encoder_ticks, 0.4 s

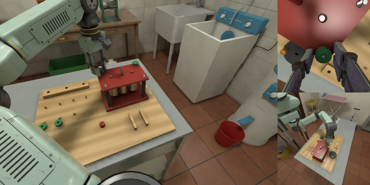R joints -57 113 77 89 67 102 96, 731 73 169, 0 0 -100, -73 68 0, 36. Torso joints 580. Base. Head -10 45. Camera 236 -14 492, 70 -12 -70, -17 -99 0
1399,3334,2929,3061,2807,3211,3142,36,580,0,0,2048,1938,2557

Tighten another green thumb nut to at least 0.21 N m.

1391,3362,2955,3061,2780,3182,2584,36,581,0,0,2048,1938,2557
